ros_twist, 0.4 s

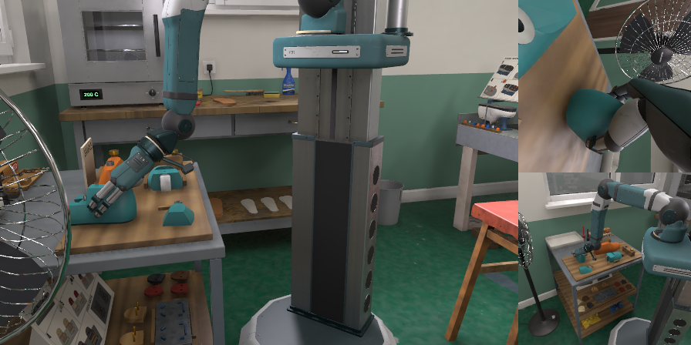R 592 -245 52, 22 -63 -74, 95 32 1, 62, tips 14 11 124, 24 87 125, 7 88 125. Base. Camera 1130 512 369, -80 -53 -28, -55 84 -1

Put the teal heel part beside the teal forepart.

twist: {linear: {x: 0.002, y: -0.003, z: 0.003}, angular: {x: 0.73, y: 0.14, z: -0.61}}
gripper: {position: 0.047}
thumb: {thumb_x: 0.000, thumb_y: 0.000, thumb_z: 0.000}
index: {index_x: 0.000, index_y: 0.000, index_z: 0.000}
middle: {middle_x: 0.000, middle_y: 0.000, middle_z: 0.000}
cmd_vel: {linear: {x: 0.000, y: 0.000}, angular: {z: 0.000}}
